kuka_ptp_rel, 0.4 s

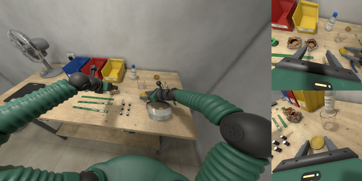R joints 23 25 31 107 61 31 78, 589 -9 197, 45 65 -62, 82 -57 0, 60. L joints 97 38 117 114 128 -46 27, 532 222 323, 68 -10 -73, -15 -99 0, 80. Torso joints 471. Base. Head 6 46. Camera 113 9 740, 69 7 -72, 10 -100 0

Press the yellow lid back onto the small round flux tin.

R: PTP_REL {A1 -0.68, A2 -1.80, A3 -1.01, A4 -0.97, A5 -1.84, A6 1.76, A7 3.32}
R: GRIP(50.5)
L: PTP_REL {A1 0.16, A2 0.08, A3 0.16, A4 0.07, A5 -0.01, A6 -0.03, A7 0.00}
